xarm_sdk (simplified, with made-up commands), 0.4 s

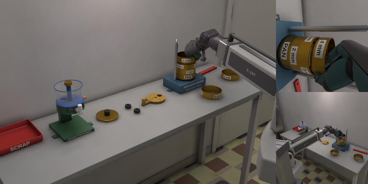R 600 -395 167, 0 -69 -73, 100 3 -2, 0, tips 17 41 121, 22 54 121, 4 55 122, -12 68 119, -28 76 108. Camera -3 1144 765, 47 -77 -44, -85 -52 0
arm.set_servo_cartesian([599.9, -395.0, 167.1, -178.4, 43.2, 92.6])
arm.set_gripper_position(0)
arm.move_thumb(17.1, 41.3, 121.3)
arm.move_index(22.0, 53.6, 120.8)
arm.move_middle(3.9, 55.4, 122.0)
arm.move_ring(-12.4, 68.0, 119.5)
arm.move_little(-27.9, 75.6, 107.5)

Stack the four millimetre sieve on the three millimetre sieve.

arm.set_servo_cartesian([600.8, -395.0, 158.7, -178.6, 42.8, 92.4])
arm.move_thumb(19.6, 59.6, 112.8)
arm.move_index(21.0, 45.6, 118.2)
arm.move_middle(4.4, 47.9, 118.6)
arm.move_little(-27.9, 75.8, 107.8)
